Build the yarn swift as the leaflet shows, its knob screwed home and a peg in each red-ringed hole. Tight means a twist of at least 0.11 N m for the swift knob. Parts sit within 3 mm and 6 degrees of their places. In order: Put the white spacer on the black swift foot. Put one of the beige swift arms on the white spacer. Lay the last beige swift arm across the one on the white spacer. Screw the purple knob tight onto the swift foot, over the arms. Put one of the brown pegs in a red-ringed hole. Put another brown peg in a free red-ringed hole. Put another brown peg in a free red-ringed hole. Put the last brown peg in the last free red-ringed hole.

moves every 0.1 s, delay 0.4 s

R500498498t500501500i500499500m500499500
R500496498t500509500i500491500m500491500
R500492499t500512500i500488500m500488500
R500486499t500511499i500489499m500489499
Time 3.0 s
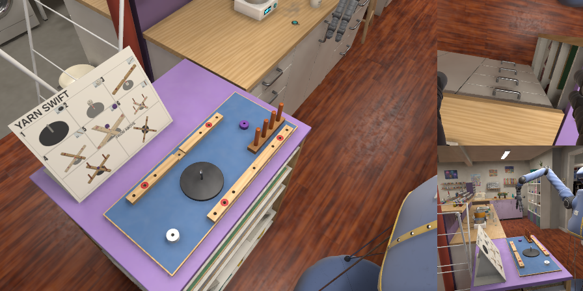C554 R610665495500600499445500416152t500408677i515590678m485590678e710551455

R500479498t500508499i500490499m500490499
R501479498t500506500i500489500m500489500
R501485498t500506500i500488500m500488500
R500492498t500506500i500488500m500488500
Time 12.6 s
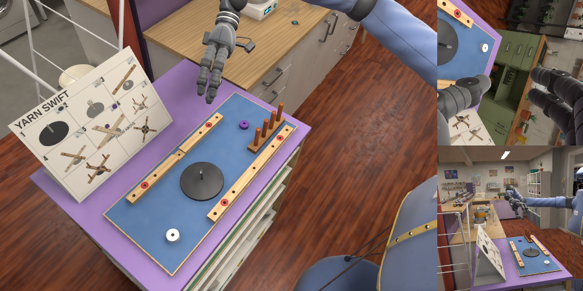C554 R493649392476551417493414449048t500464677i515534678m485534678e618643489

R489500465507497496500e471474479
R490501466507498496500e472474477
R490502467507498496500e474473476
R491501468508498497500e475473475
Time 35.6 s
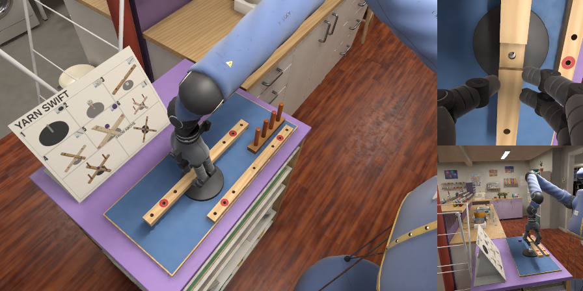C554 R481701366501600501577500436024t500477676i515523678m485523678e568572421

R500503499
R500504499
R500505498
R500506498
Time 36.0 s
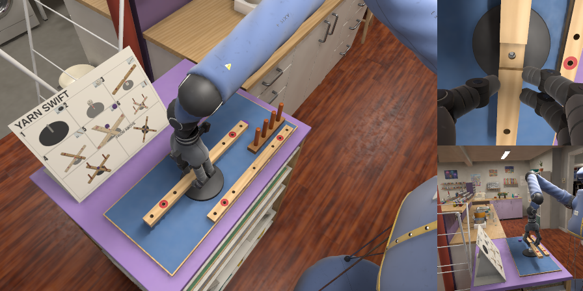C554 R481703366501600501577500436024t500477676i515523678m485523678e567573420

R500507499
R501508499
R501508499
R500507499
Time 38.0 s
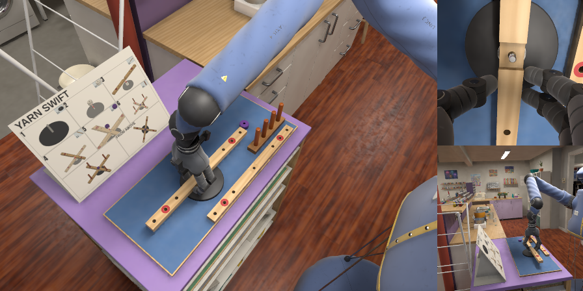C554 R481711366501600501577500436032t500472676i515526678m485526678e564579421

Rt500500501
hold
hold
hold
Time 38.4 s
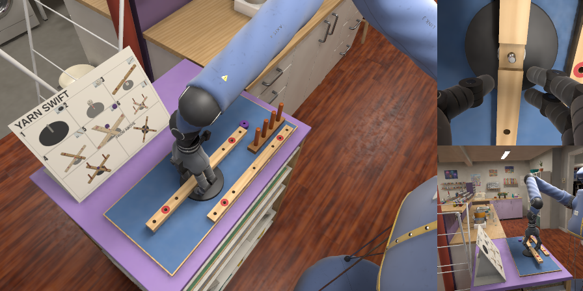C554 R481711366501600501577500436039t500469676i515530678m485530678e564578422

R500493499
R500486499
R502479499t500499500
R506476499e509486499
R518479502e514484506
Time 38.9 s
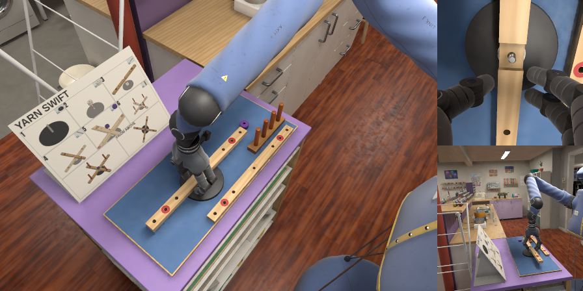C554 R481711366501600501577500436039t500469677i515530678m485530678e564578422

R532485505
R542493507
R548500508
R549508509
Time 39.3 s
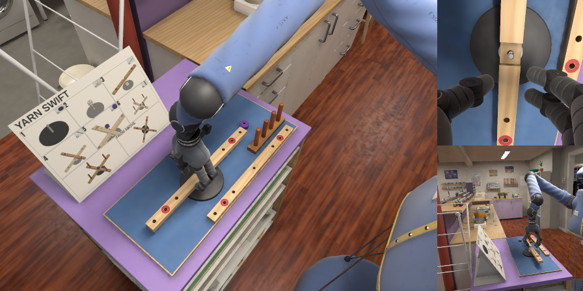C554 R482703366501600501577500436040t500468677i515530678m485530678e568573422

R547515508499500500500e520504527
R541519506
R535518505
R525514503
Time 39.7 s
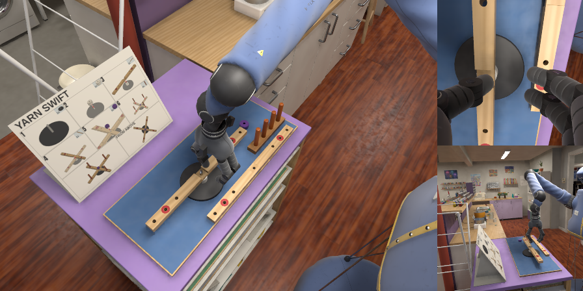C554 R500700370500600501577501436040t500468677i515530678m485530678e578568432

R515508502
R507503500
hold
hold
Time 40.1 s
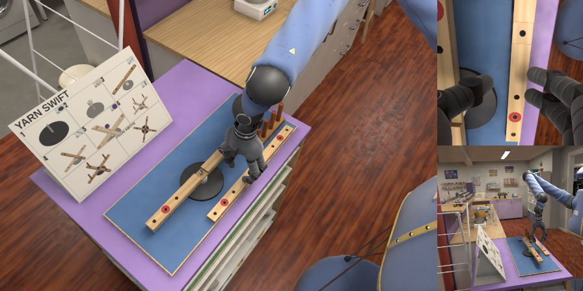C554 R518708373499600500577501436040t500468677i515530678m485530678e586570443

hold
R500502499
R499507499500499500500
R499514499
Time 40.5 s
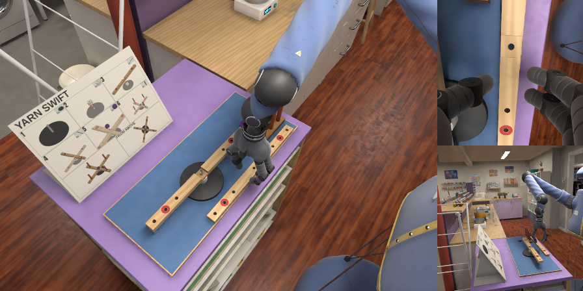C554 R522710374500600500577500437040t500468677i515530678m485530678e587572445

R499519499e490512499
R499516499
R500510499
hold
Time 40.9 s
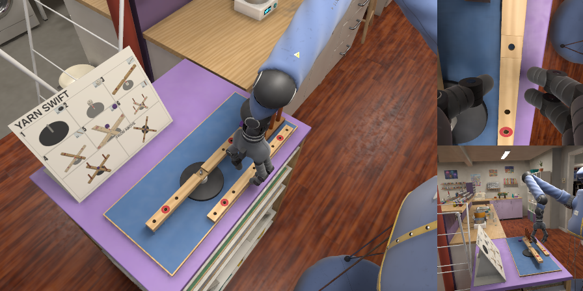C554 R522712374500600500578500437040t500468677i515530678m485530678e586573445

R501500499
hold
Rt500506500i500495500m500495500
hold
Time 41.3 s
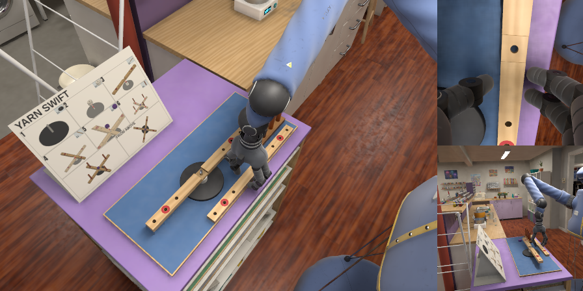C554 R521719374500600500578500437040t500468677i515530678m485530678e583577445

Rt500506500i500495500m500495500
Rt500506500i500494500m500495500
Rt500506500i500499500m500499500
Rt500502499i500498499m500499499
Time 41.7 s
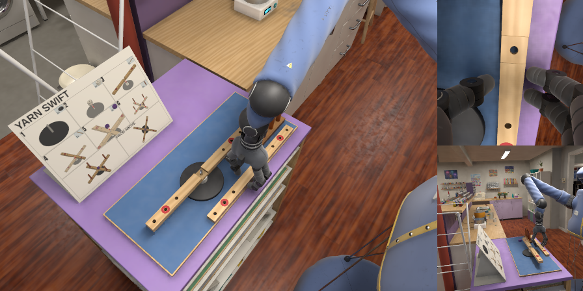C554 R521720374500600500578500437035t500471677i515528678m485528678e583577445

Rt500512495i500490497m500491497
Rt500523490i500481493m500481493
Rt500530485i500475490m500475490
Rt500529486m500476491
R501496498
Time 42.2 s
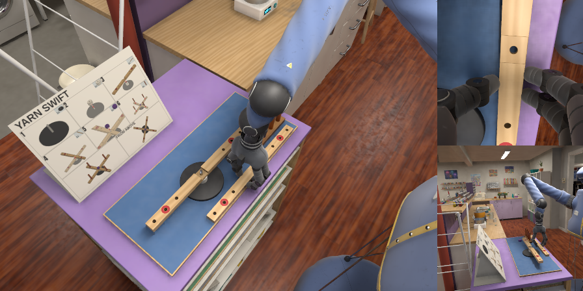C554 R521719374500600500578500437028t500476677i515526679m485526678e583577445

R500492498
R500485499
R500476499
R501470499
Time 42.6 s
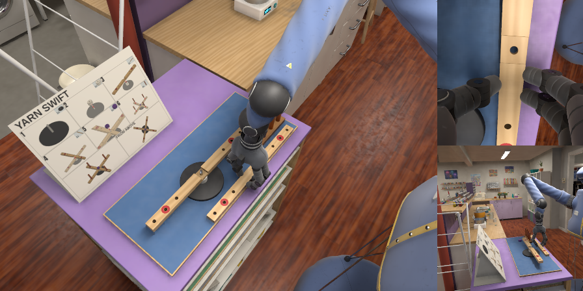C554 R521720374500600500578500437024t500478676i515524678m485524677e583577445

R501469498e512482496
R500473498
R499482498
R500490499
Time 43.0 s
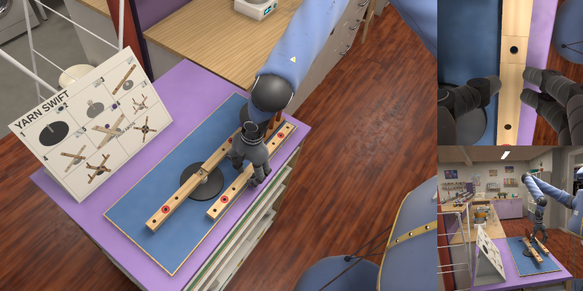C554 R521713374500600500578500437024t500478676i515524678m485524677e586574445

hold
hold
hold
R498492498
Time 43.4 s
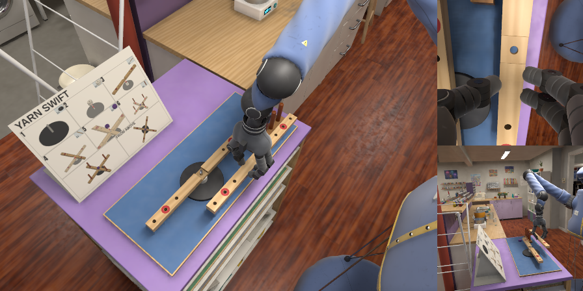C554 R522703374500600500578500437024t500478676i515524678m485524677e591567444

R495484497
R490474495
R485467494501499500500e503484487
R482473493501495500500e498486484
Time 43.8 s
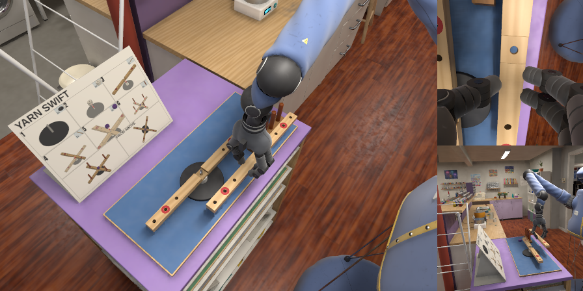C554 R521702374500600500578500437024t500478676i515524678m485524677e591567444

R481485493501490499500e493493485
R483495494500484499500e491497487
R486500495500479500500e491498488
R488502496501476501500e492498489
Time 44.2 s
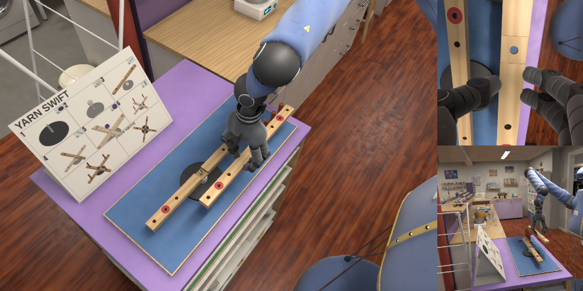C554 R516690372500600500579500439024t500478676i515524678m485524677e593561441

R491504495501475500500e492498489
R492504495500476500500e492499490
R492505496500476500500e493499491
R492505497500476500500e493499490
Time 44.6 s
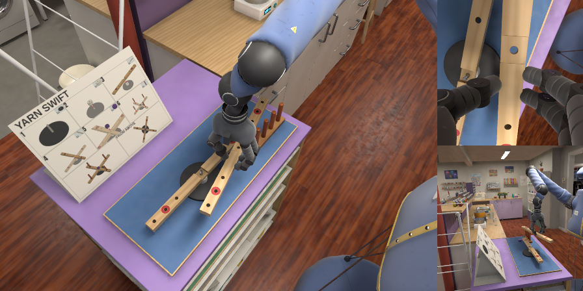C554 R509689371501600500593499462024t500478676i515524678m485524677e589559434

R492505497500476501500e494499490
R493505496501476501500e494499490
R494506496501476500500e493499489
R493506496501476500500e492499489
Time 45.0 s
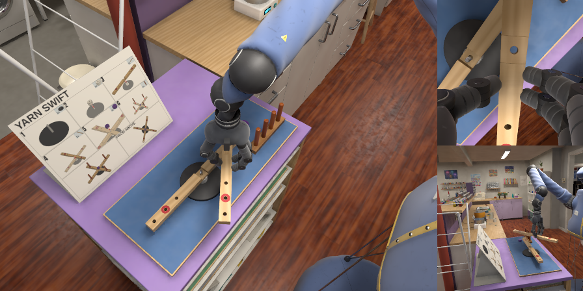C554 R505692369501600500600499500024t500478676i515524678m485524677e586558429

R493506496500476501500e493499490
R493507497500477501500e493500490
R492506497500478500500e492501489
R493506497501481500500
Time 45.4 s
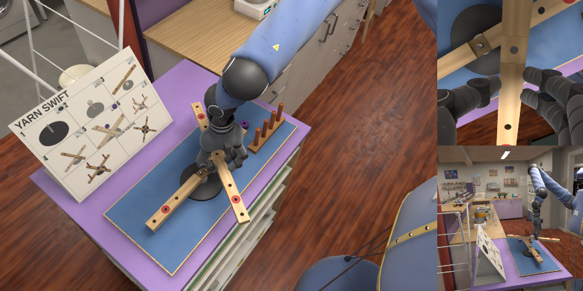C554 R502695368501600501593498536024t500478676i515524678m485524677e583557424

R494506496501485501500
R495504497500490501500
R497502498500493500500
R498501498500496500500
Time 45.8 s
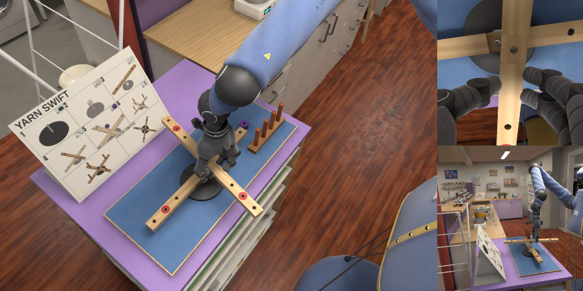C554 R498698368501600501575498566024t500478676i515524678m485524677e580556419

R499500498500498501500
R500499498
Rt500528487i500475490
hold
